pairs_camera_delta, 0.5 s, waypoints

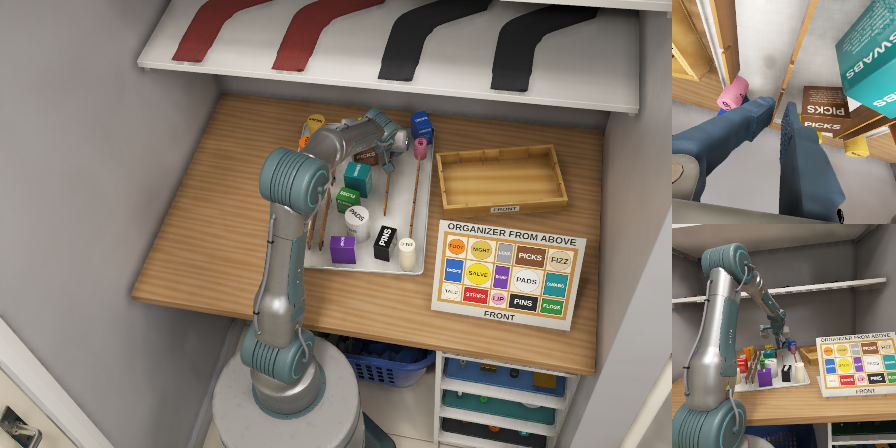R 132 -193 1959, 15 9 98, -99 -5 16, 13. Base. Camera 1526, -9 -60 -79

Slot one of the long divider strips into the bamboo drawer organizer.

position x=+7 y=+25 z=+33 rotation rx=+0.0 ry=-0.2 rz=+0.1 | base forward=+0 left=+0 turn_left=+0.0
